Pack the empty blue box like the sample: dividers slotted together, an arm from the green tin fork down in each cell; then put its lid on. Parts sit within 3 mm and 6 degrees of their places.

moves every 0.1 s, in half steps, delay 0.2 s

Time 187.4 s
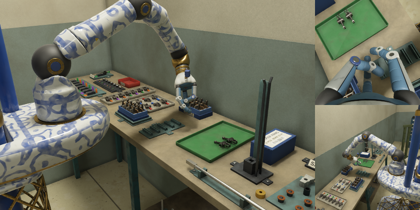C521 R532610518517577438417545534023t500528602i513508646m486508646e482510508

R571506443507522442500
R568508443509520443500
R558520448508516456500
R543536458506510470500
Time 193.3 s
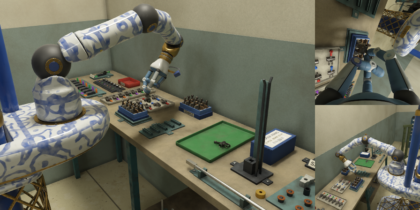C521 R482600555446575461433434466015t500529601i508504644m492504644e488523508

R454514539521490533500
R474526522510494525500
R490528508499498516500
R497520500
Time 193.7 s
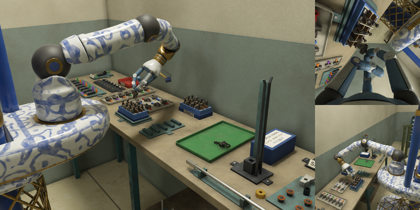C521 R472602563433566467453427450015t500528601i508504644m492504644e489533511

R500508500
hold
hold
hold
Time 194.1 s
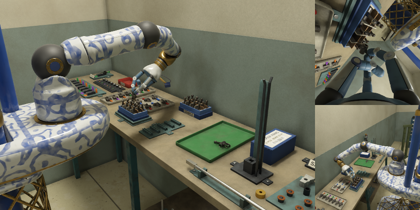C521 R472604563431564466455425452015t500529601i508504644m492504644e489536513

R500504500499498499500t500499500i494499497m506500497
R499510501497498497500
R497516503497498497500
R499520501497498497500t500500499
R499522501499498499500
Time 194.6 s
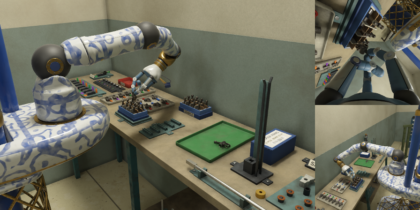C521 R472606563432564465454425452015t500528601i508504645m491504644e488537514

R497520500t500499500i496500498m505500498
R499516499
R503512497
R504510496
